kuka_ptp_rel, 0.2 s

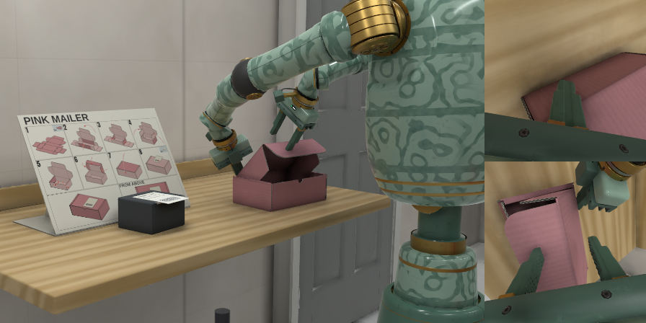R joints 88 2 -103 101 80 -104 47, 452 57 191, 55 1 -83, 83 1 55, 60. L joints 74 15 -96 42 134 -66 7, 581 83 63, 0 -50 -87, -43 -78 45, 0. Torso joints 391. Base. Camera -714 1315 386, 72 -68 -15, -69 -73 1

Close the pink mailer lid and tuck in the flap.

R: PTP_REL {A1 -2.07, A2 -0.03, A3 -0.76, A4 -2.45, A5 -3.34, A6 2.61, A7 -1.99}
R: GRIP(53.8)
L: PTP_REL {A1 -0.04, A2 -0.12, A3 0.06, A4 -0.28, A5 0.09, A6 -0.12, A7 -0.12}
L: GRIP(0.1)
